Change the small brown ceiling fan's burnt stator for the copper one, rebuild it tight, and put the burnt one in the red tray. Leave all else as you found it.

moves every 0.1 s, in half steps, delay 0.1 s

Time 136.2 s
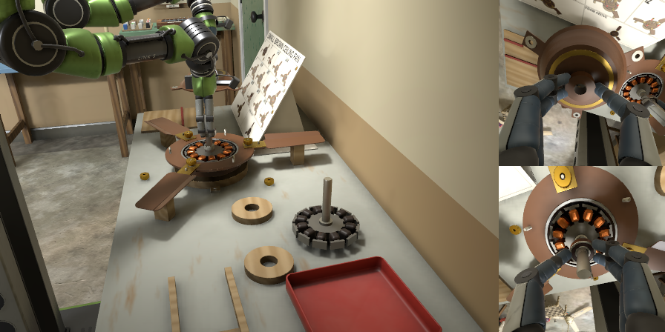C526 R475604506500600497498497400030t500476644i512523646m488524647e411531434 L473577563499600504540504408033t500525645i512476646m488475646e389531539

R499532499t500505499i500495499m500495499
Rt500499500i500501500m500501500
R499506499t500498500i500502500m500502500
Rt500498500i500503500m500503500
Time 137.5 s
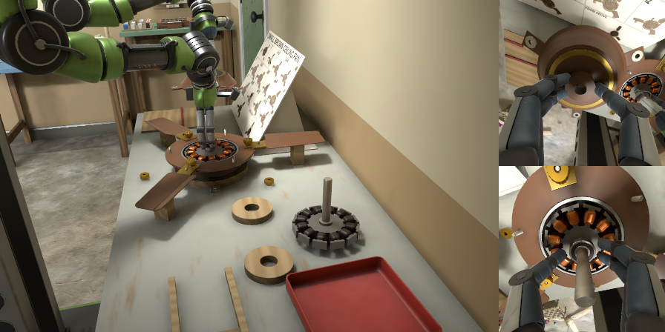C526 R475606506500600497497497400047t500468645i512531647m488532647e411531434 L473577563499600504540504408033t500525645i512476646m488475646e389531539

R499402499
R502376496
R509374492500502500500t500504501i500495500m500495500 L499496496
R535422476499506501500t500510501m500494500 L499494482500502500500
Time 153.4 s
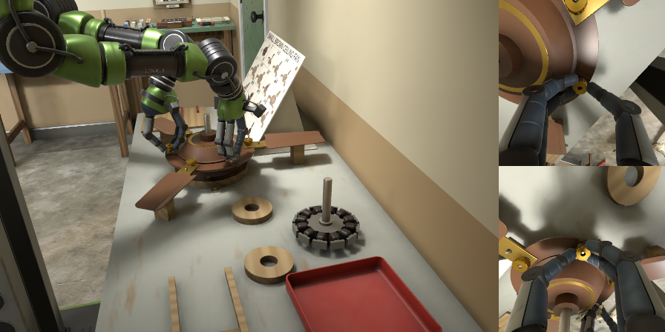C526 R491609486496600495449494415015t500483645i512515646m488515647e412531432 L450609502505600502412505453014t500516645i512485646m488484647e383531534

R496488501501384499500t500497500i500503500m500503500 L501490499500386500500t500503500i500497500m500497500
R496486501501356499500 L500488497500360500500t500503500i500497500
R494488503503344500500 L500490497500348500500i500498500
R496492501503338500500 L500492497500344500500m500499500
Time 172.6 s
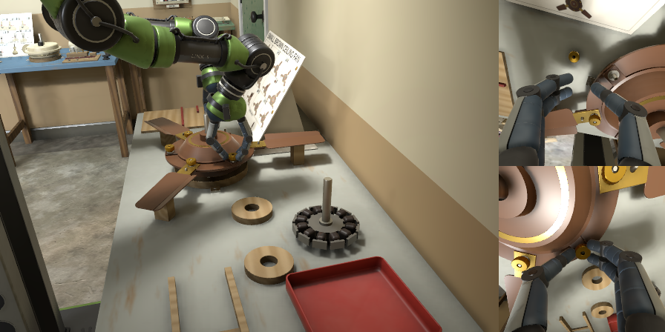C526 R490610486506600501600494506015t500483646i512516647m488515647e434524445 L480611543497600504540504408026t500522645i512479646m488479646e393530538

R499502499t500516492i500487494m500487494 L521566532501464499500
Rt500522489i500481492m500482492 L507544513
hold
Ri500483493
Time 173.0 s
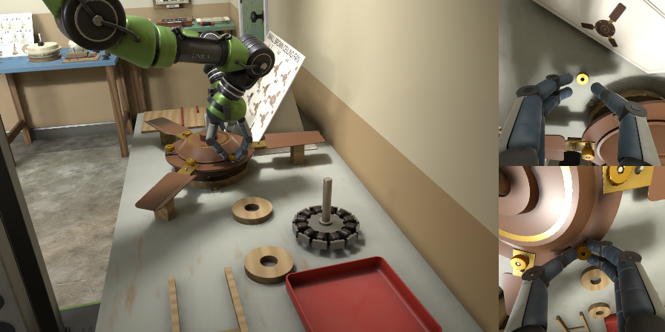C526 R490610486505600500600495507012t500485644i512514646m488514646e434524445 L482620547497600503554505416026t500522645i512479646m488479646e397530539

Ri500484493
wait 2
L499500499
R499498499500506500500
R499498499501544499500 L499510496503502500500
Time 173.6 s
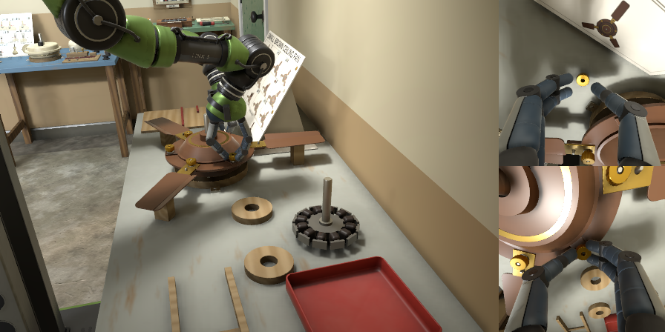C526 R490610486505600500600495507012t500485644i512514646m488514646e434524445 L482620547497600504554505416026t500522645i512479646m488479646e397530539

R500500500501594499500 L500522492
R501500501501634499500 L500532492
R501500501500656500500 L500536494t500498500i500503500m500503500
R501498501501666501500 L500528497t500496500i500505500m500504500
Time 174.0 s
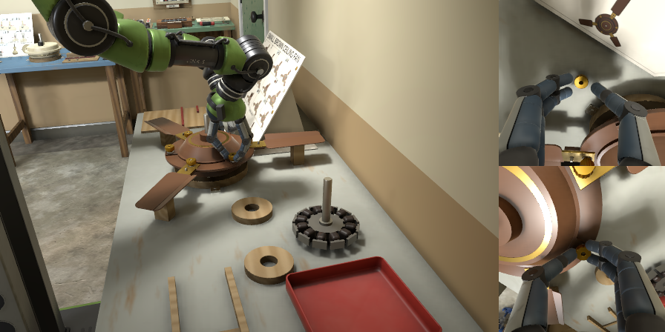C526 R490610486506600497588493453011t500485644i512514646m488513646e430526441 L482624546497600505553506415025t500522645i512479646m488479646e399529540

R501498501501668501500 L500518500m500504500
R503498500503670500500 L499508499t500496500i500505500m500504500
R503500500501670499500 Lt500497500i500505500m500504500
R501498499503664497500 L499500499t500496500i500505500m500504500
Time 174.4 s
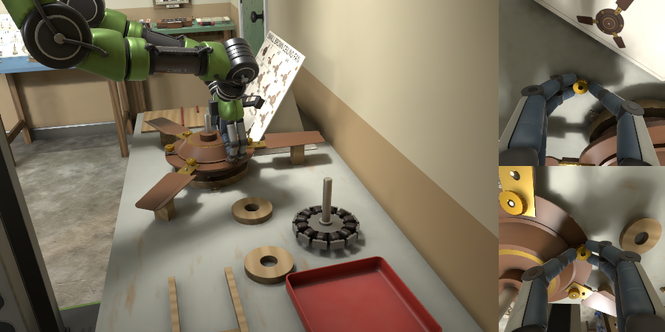C526 R491610486501600493519493402011t500485644i512513646m488513646e419530435 L483627546497600505553506415016t500517645i512485647m488484646e401529540

R501498499503658497500t500519491i500486494 Lt500498499i500502499m500502499
R501498499503624497500t500509496i500493497m500492497 Lt500489496i500508497m500508497
Rt500500499i500501500m500501500 Lt500482491i500515493m500514494
Rt500499500i500502500m500502500 Lt500479490i500517492m500516493
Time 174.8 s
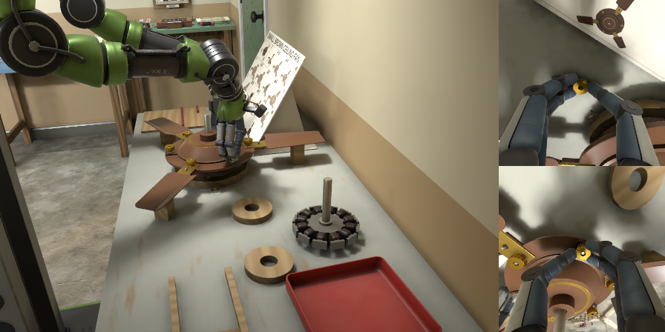C526 R491610486496600494450493414014t500484644i512514646m488514646e412531432 L483627546497600505553506415012t500515644i512486646m488485646e401529540

Rt500498500i500502500m500503500 Li500517493m500517493
Rt500497500i500503500m500503500 Lm500518492
R499500499501500499500
Rt500499500
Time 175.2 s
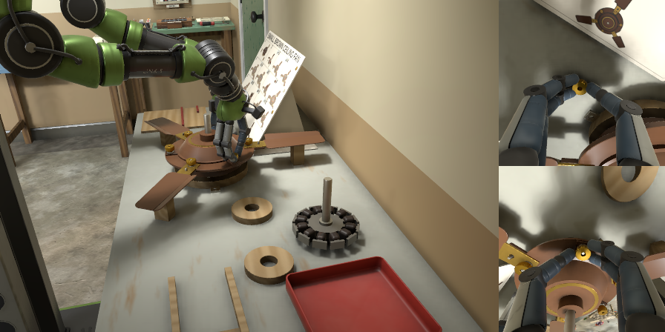C526 R491610486497600495446494416020t500481644i512518646m488518646e411531432 L483627546497600505553506415011t500514644i512487646m488485646e401529540

Ri500501500m500502500
Rt500499501i500502500m500502500
hold
R497496500500474500500t500499501 L499490499
R497492500500434500500t500499500m500501500 L499478499
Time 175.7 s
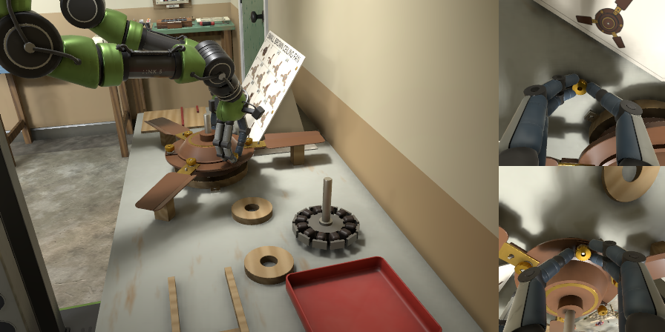C526 R491610486497600495446494416023t500479645i512520646m488520646e411531432 L483627546497600505553506415011t500514644i512487646m488485646e401529540

R496488501500392500500 L499456493500498500500
R496486501500362500500 L501426483500492500500
R496488501501346499500 L503400468500482500500
R496490501503340500500 L505384449500472500500
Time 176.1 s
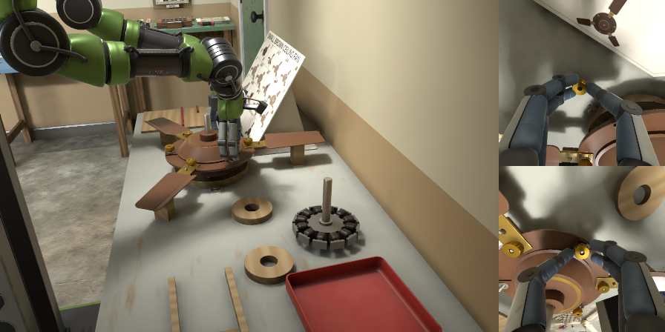C526 R490609486500600493497493400025t500479645i512520646m488520647e417530434 L483620545497600505555506417011t500514644i512487646m488485646e396530538

R494494500501336501500 L507390431500464500500
R496496498501336501500 L510414414500456500500
R494500497500336503500 L510448414500454500500
R496506496498336504500 L508488435
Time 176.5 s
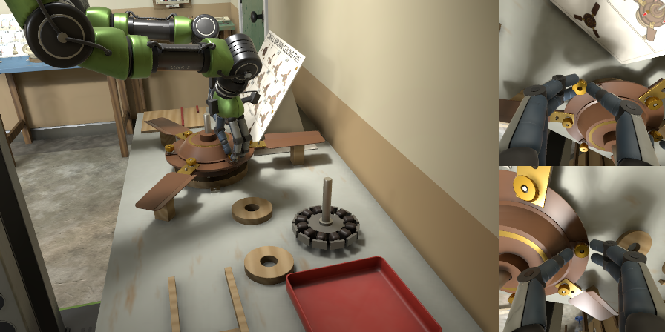C526 R490608486506600496574493433025t500479645i512520646m488520647e427527439 L484604535496600505570506428011t500514644i512487646m488485646e389531535

R496508496498354504500t500504500i500496500m500495500 L503514462
R496508498498396504500 L499520484
R496506498498442504500t500504500m500495500
Rt500502500i500496500m500495500 L499504499499498499500
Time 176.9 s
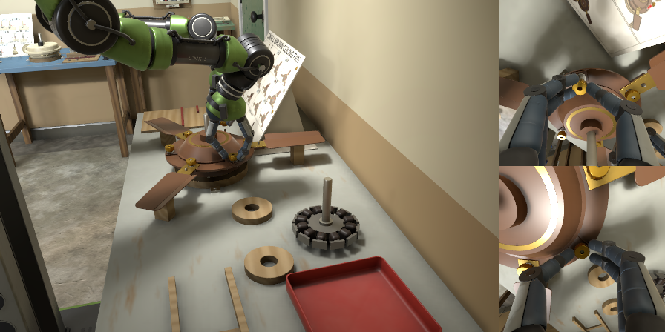C526 R490610486506600501600494499018t500481645i512517646m488517647e433524445 L485605528496600504577506437011t500514644i512487646m488485646e389531535

Rt500499500m500495500
Rt500502500i500499500m500498500
Rt500511496i500493497m500492497
Rt500519491i500486494m500486493
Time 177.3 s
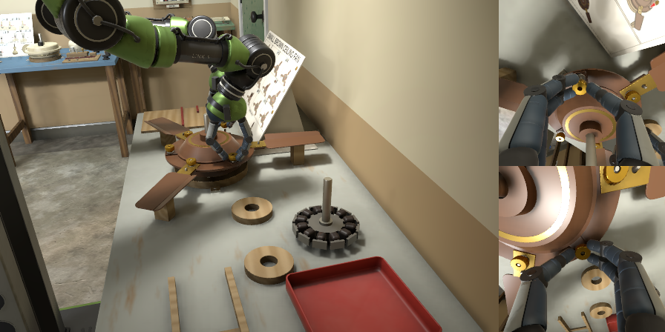C526 R490610486505600501600495505016t500482645i512516647m488514647e434524445 L485605528496600504578505437011t500514644i512487646m488485646e389531535

Rt500521490i500483493m500483492
hold
Rm500483493
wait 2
R500498500501546499500 L497500500t500482492m500519492
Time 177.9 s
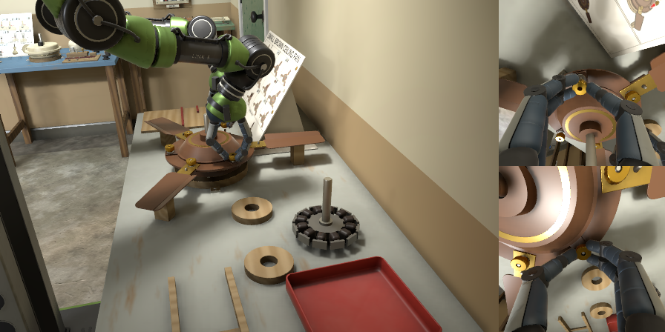C526 R490610486505600500600495505012t500485644i512514646m488513646e434524445 L485606528496600504578505437011t500514644i512487646m488485646e389531535

R501498501500594497500 L497504500
R501498501500638500500 L497510500
R501498501500658500500 L499514499
R501498501501666501500 L500516500
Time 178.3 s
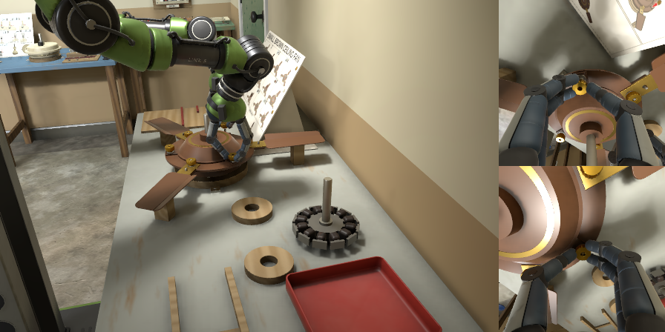C526 R490610486506600497592493460012t500485644i512513645m488513646e430526441 L485606528496600504578505437011t500514644i512487646m488485646e389531535

R503498500503668500500 L500514500
R503498500503670500500
R503498500501670499500 L499504499
R503498500501664499500
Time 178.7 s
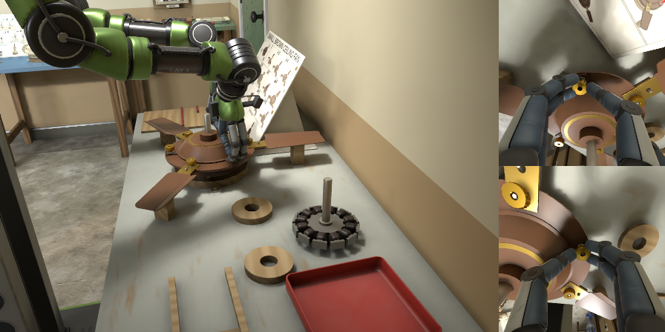C526 R491610486501600493528493404012t500484644i512513645m488513646e419530435 L485609529496600504578505437011t500514644i512487646m488485646e390531535

R503498497503656497500t500519492i500487495m500485494
R503498500504620496500t500509497i500494498m500493497
Rt500499500i500501500m500501500
Rt500498500i500502500m500501500
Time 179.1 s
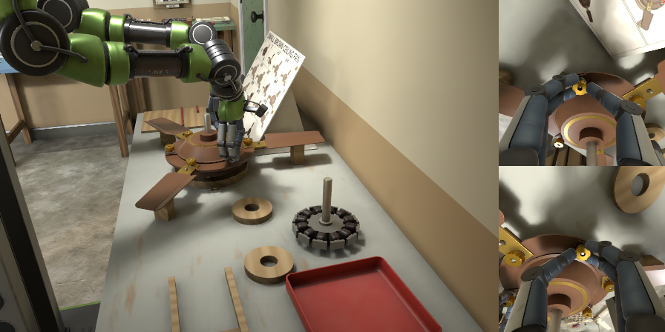C526 R491610486496600494453493412013t500484644i512514646m488514646e412531432 L485609529496600504578505437011t500514644i512487646m488485646e390531535

R500498500t500497500i500502500m500502500
Ri500502500
hold
Rt500501500i500501499m500500499
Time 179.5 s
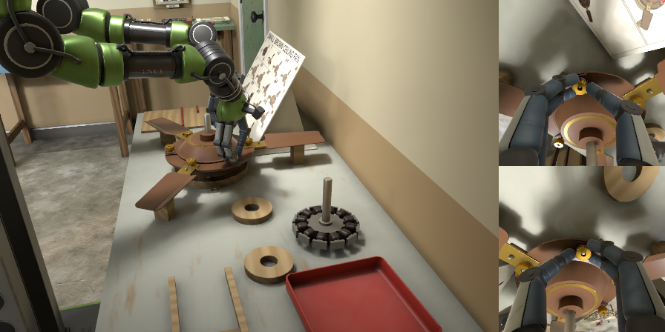C526 R491610486497600495445494416019t500481644i512517646m488517647e411531432 L485609529496600504578506437011t500514644i512487646m488485646e390531535

Rt500501500m500500499
L499498499500502500500
L497498497500536500500
L496498496501584501500
L495498494500628500500
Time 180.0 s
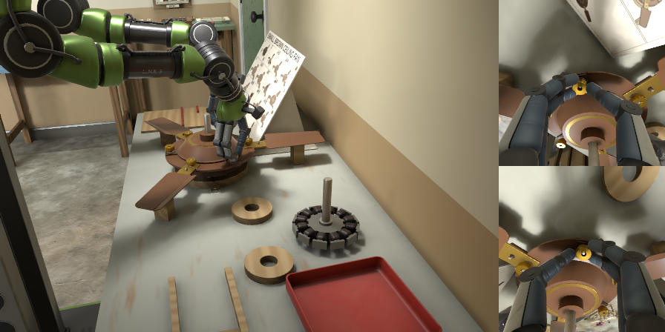C526 R491610486497600495446494416019t500482644i512517645m488518646e411531432 L485609529496600505568506427011t500514644i512487646m488485646e391531535

L493498495499652501500
L494498497497662500500
R499498499500498500500m500499500 L494498497496666501500
R496496498500468500500 L493496498496662501500
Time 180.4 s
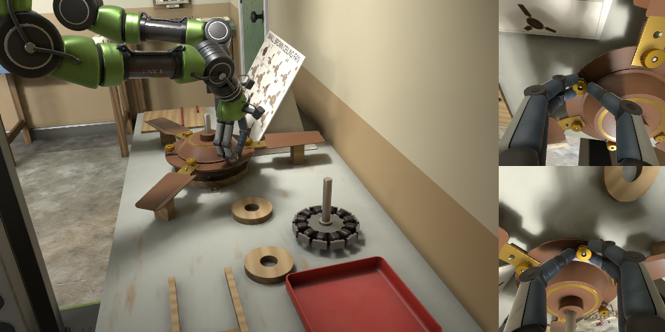C526 R491610486497600495446494416019t500482644i512517645m488518646e411531432 L485609528501600507492507401011t500515644i512488646m488486646e402529536

R496492498500428500500 L493496498497656503500
R496488498500388500500 L494496500499630501500t500490496i500509497m500511496
R496486501500360500500 L496496498500586503500t500499500i500501500m500501500
R496488501501346501500 L496496498499520501500t500501500i500499500m500499500
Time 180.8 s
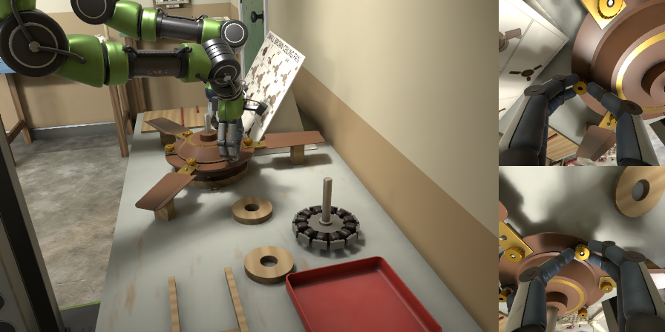C526 R491609486500600493489493401019t500481645i512517645m488517646e415531433 L484609528505600504428506431013t500516644i512487646m488485646e412526536

R494490503501340501500t500501499 L499492499500448500500t500502500i500498500m500497500
R494494500501338501500 L500490497500390500500t500503499i500497499m500497499
R494496497501336501500 L500488497500358500500i500498499
R494500497501336501500 L500488497500344500500t500501500m500499500
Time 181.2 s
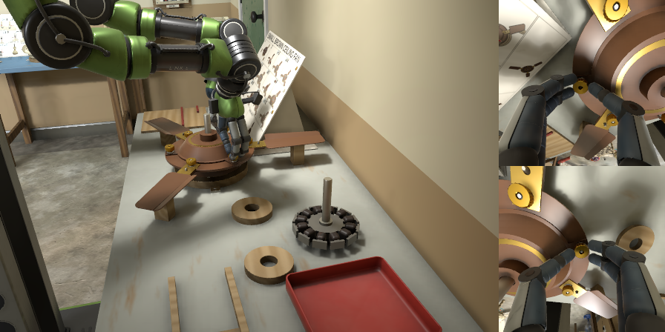C526 R491608486506600495568493427019t500481644i512517645m488517646e425528438 L485608528503600506459506409019t500519644i512484646m488482646e407527536

R496506496500336503500 L501492499499338499500i500497500
R496510496498358504500t500497502i500498502m500496501 L501498499499338499500m500499501
R496510498498400504500 L503504500499336499500t500501501i500497501
R496506498498444504500i500497501m500496500 L503506497497358497500t500498501i500503501m500504500
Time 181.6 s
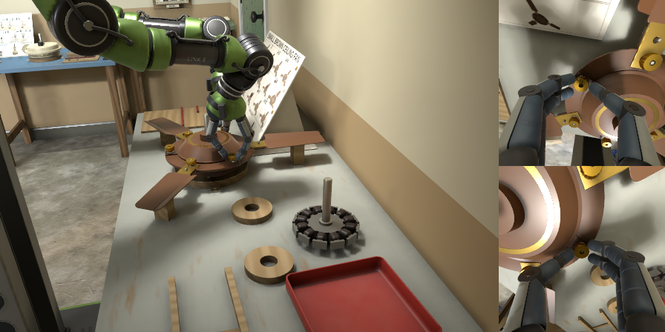C526 R490610486506600500600494495019t500479645i512517647m488514647e433525444 L485608528496600506541507409021t500519644i512481646m488480647e395530536

R497502500499474501500t500499500i500495500m500494500 L503506497499402496500m500505500
R497500500500512500500t500501499i500499499m500499499 L500504497499446496500t500496501i500505500m500505500
R499500501500564500500t500507498i500495498m500495498 L499502499500474497500t500496500i500501500m500502500
R499500501500614500500t500514495i500489495m500489495 L499500499500510497500t500495500m500500499
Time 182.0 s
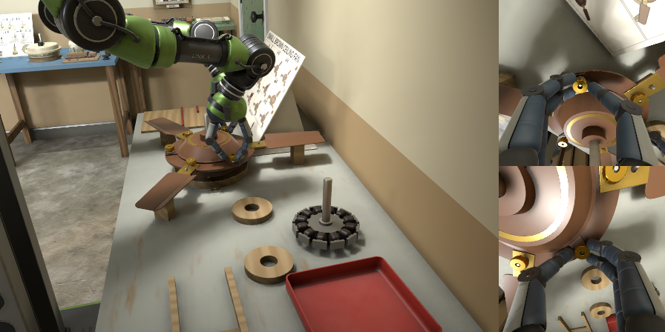C526 R490610486506600500600494497017t500480645i512515647m488513647e434524445 L485609528495600504576506435015t500516646i512483647m488484647e390531535

R499500501500648500500t500520491i500484493m500483492 L497500497501564499500t500493497i500507498m500506498
R499498501500662500500t500520490i500484493m500482491 L496500498501614499500t500486493i500514495m500514495
R500498503500666500500t500520491m500483492 L496500498500648500500t500479488i500520491m500519492
R503498503503668500500 L496500498497660500500t500479489i500519492m500517493
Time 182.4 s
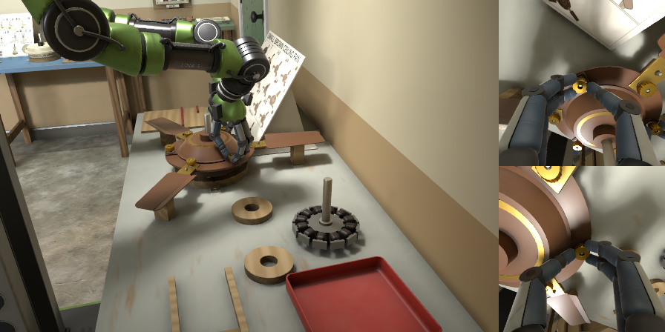C526 R490610486504600494568493427011t500483644i512513645m488511646e426528439 L485609528498600507541507409012t500515644i512485646m488487646e395530536

R503498503503670500500 L496498498497666500500
R504496502503666497500 L496498498496664501500
R504496502503660497500 L497498500497658503500
R504496502503644497500t500514495i500489496m500488496 L497498500498642504500t500485494i500513495m500511496
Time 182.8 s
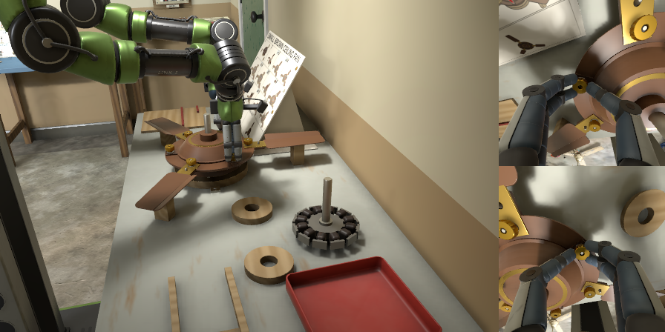C526 R490610486498600493486492401011t500483644i512513645m488511646e416530434 L484609528504600506457507410011t500514644i512485646m488487646e407527536

R504496502504600496500t500504499i500497499m500496499 L499498499500600503500t500496499i500504499m500503499
R503496500503544497500t500499500i500501500m500501500 L499496499500546503500t500501500i500499500m500499500
R501494501502474496500t500498500i500502500m500501499 L500494497500476500500t500502500i500498500m500498500
R500490500500418497500t500497500m500501499 L502492496500420500500t500503500i500497500m500498500
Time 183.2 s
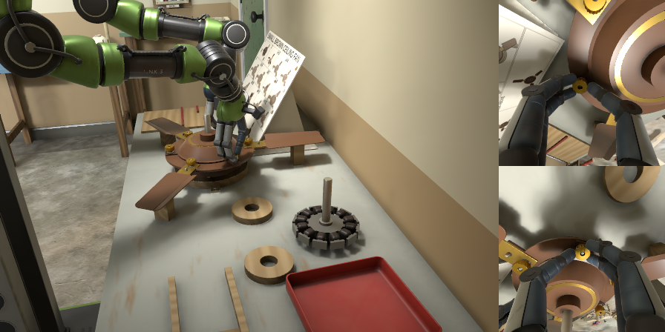C526 R491610486497600495451494413016t500482644i512515646m488515647e412531432 L484609528504600504427506432016t500517645i512483647m488484646e412526536

R497488500499376499500i500501499 L503490497500378500500
R496486501500352500500 L501488499500354500500m500500499
R496490501501340501500 L500490500500344500500m500500499
R494492503504334502500 L500494497499340499500
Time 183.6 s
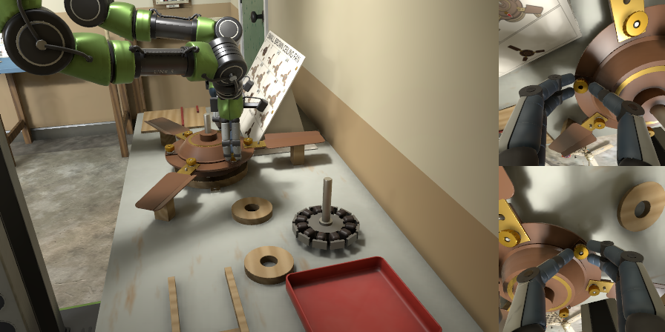C526 R491609486502600492517492402019t500479644i512516645m488515646e418530435 L485608528501600507487507401019t500519645i512481647m488483646e403528536

R494496500503334503500 L500500497499338499500t500501500i500499500m500498500
R493498498503334503500 L501506499497340497500t500499501i500503500m500500501
R494502497501334504500 L501508499497374497500t500497501i500505500m500503501
R494506497501336504500t500497501i500501501m500499500 L501508499499420496500t500496501i500505500
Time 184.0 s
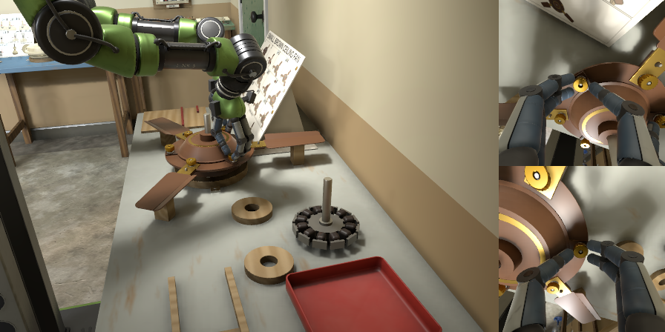C526 R491609486507600497586492450019t500479644i512516645m488515646e428527440 L485608528495600505564507424018t500518646i512483647m488482647e392531535

R496506498500372506500i500498502m500497501 L501504499500460497500t500495500i500501500m500505500
R494506500498418504500i500498501 L499504499500486497500t500499500i500502500m500501500
R496502498498460504500i500496500m500496500 L499502499501532499500t500492497i500507498m500506498
R496502498499484501500i500495500m500500499 L496502498501584499500t500484492i500515494m500513494
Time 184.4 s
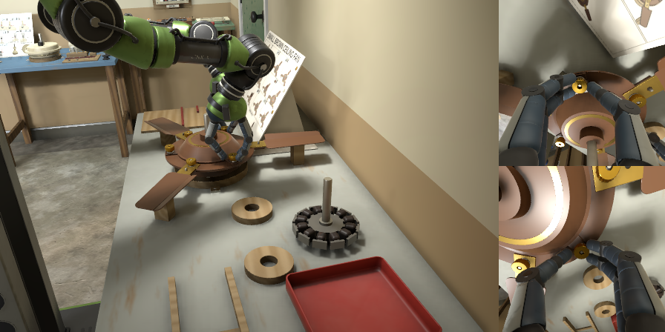C526 R490610486506600501600494503020t500477645i512515647m488513647e434524445 L485609528496600504575506434014t500515646i512484647m488484647e390531535

R497500500500532500500t500501500i500498499m500498499 L494500497500630500500t500478488i500520491m500518492
R497500503500584500500t500507498i500494497m500493497 L494500497500656500500
R497500503500630500500t500515494i500488494m500487495 L494498500497666500500
R497500503500656500500t500521491i500483493m500482492 L494498500497668500500t500480490m500515494
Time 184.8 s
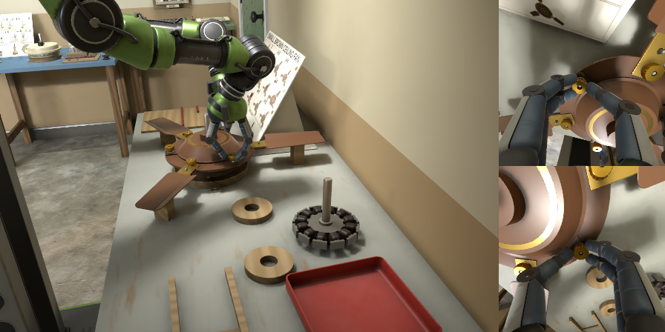C526 R491610486506600498596493474013t500481644i512512645m488511646e432525443 L484609528499600507512507401011t500514644i512485646m488486646e399529536

R497498503501666501500 L496498501496668501500
R498496504503668500500 L496498501497666503500t500482492i500516494m500513495
R501496504503668500500m500484493 L497498500497628503500t500493497i500507498m500506498
R501496504503668500500 L499498499498576504500t500501500i500499500m500499500
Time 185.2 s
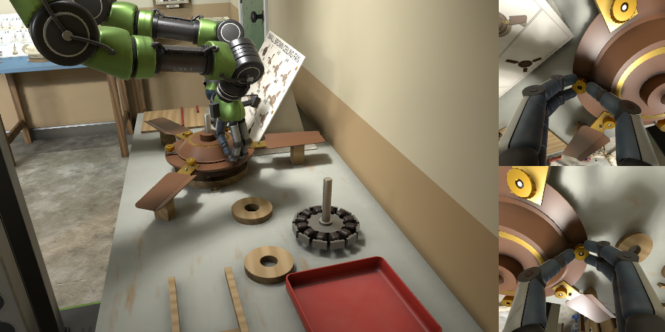C526 R491610486503600493541493409011t500482643i512511645m488510645e422529436 L484609528505600505434507425012t500514644i512485647m488486646e410526536

R503496503503664500500 L500494497499500501500t500502500i500498500m500498500
R503496503503656497500 L500492497500438500500t500502500i500497500m500497500
R504496504504626496500t500509497i500492497m500492497 L503488497500390500500t500502500i500497500
R504496504504580496500t500499500i500499500m500499500 L503486497500362500500t500502500
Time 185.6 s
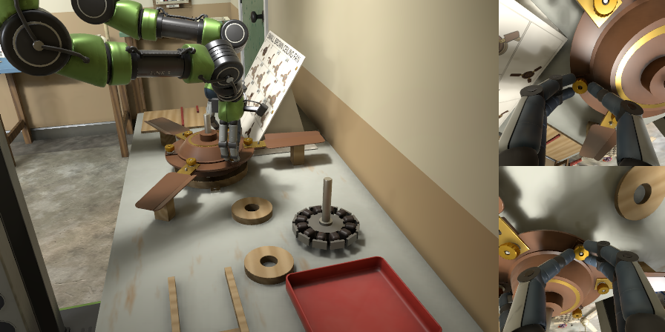C526 R490610486496600493461492408012t500482643i512511646m488510646e413531432 L484608528504600505445506417018t500517645i512482647m488482646e409527536

R503494503503516497500t500498500i500501500m500501500 L501488499499350501500
R501492501501450499500t500497500i500502499m500501499 L501494499497350500500t500502500m500499500
R499490501499398499500 L501500499499352499500m500498500
R499490501499364499500t500501500 L500506500499350499500t500502501
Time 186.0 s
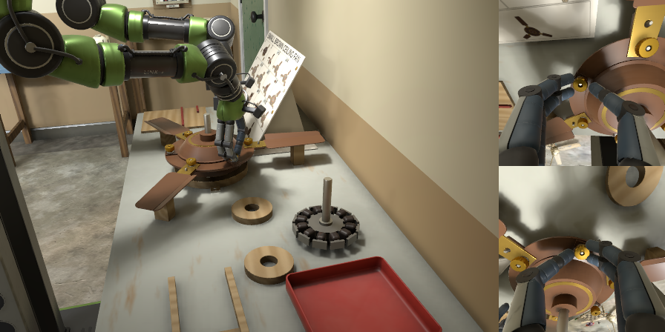C526 R491609486498600494466493406018t500479643i512514646m488514646e413531432 L485607528498600506520507402022t500520645i512480647m488481646e399530536

R496490501501346499500t500503500 L500508500499358499500t500497501i500505500m500504501
R494492500503336500500t500504500 L500508500499396496500m500504501
R494494500503334503500m500498499 L500506497499438496500t500495500i500505500m500504500
R494496500501332504500t500503499 L499504499500472497500t500495500i500501500m500506500
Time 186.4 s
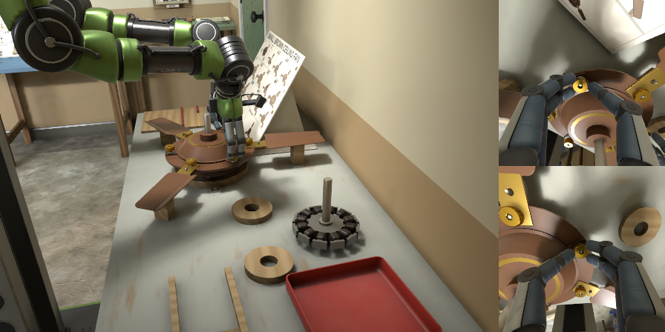C526 R491608486505600494545492411015t500482644i512514645m488513645e422529436 L485609528495600504574506433016t500517646i512484647m488483647e391531535

R494500497501332504500 L499502499501488499500t500498499i500502499m500503499
R494504497501332504500m500500501 L499502499t500490496i500510497m500509497
R493508495500348506500t500495502i500498501m500498501 Lt500482491i500516493m500515493
R492510494498390504500m500503501 Lt500479489i500519492m500518492
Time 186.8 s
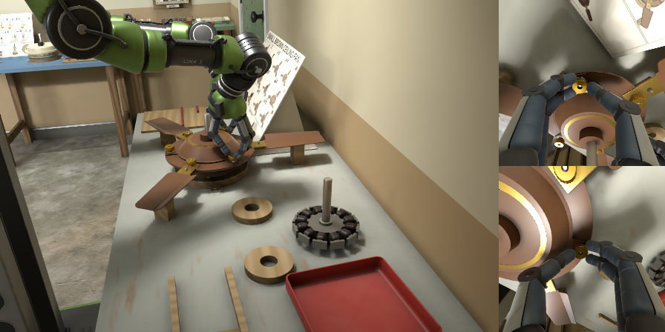C526 R491609486508600500597492477015t500481643i512514645m488512646e431526443 L485609528496600504577506437012t500515645i512485647m488486646e390531535

R492510494498434504500t500496502 Lt500486494i500513495m500512496
Rt500498501i500496501 Lm500511496
Rt500505499i500496499m500495499 Lt500485493i500515494m500513495
Rt500514495i500490495m500488496 Lt500483492i500517493m500515494
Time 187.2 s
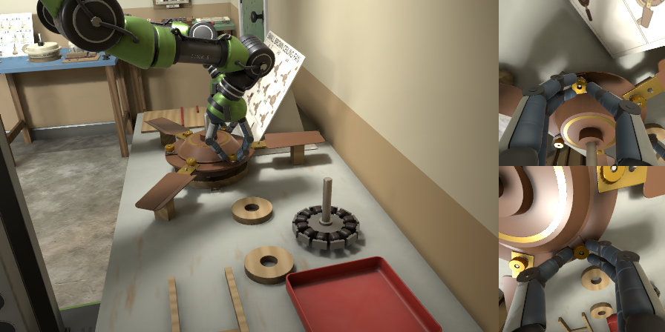C526 R490610486506600501600494505018t500478645i512514647m488514646e434524445 L485609528496600504577506437011t500514644i512485646m488486646e390531535

Rt500521491i500483492m500483493 Lt500482491i500518492m500516493
Ri500483492m500484493 Lt500487495i500514495m500512496
Rt500518492i500481492m500483493
R497498500499514501500t500523489i500476489m500479490 L499498499500514500500t500482492i500518493m500515494
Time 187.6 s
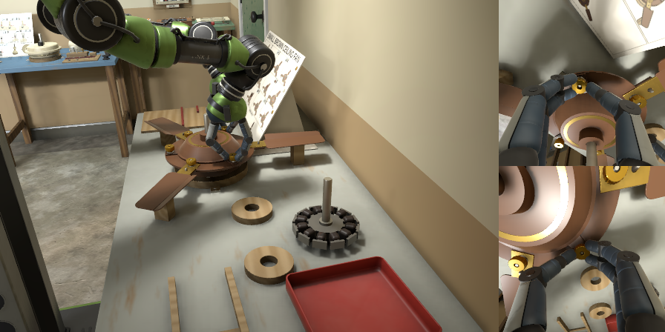C526 R490610486506600501600494506011t500483643i512513646m488511645e434524445 L485609528496600504577506437012t500514644i512485646m488486646e390531535

R497498500500556500500t500529484i500472485m500475487 L497500500500558500500t500474486i500524489m500522490
R497498503500604500500i500471485m500475487 L496500498500606500500t500476487i500522490m500520491
R498498504500640500500i500472485m500476487 L496500498500642500500m500519491
R498498504501658501500t500524488i500477488m500481490 L496500498497660500500t500473485i500525488m500521489
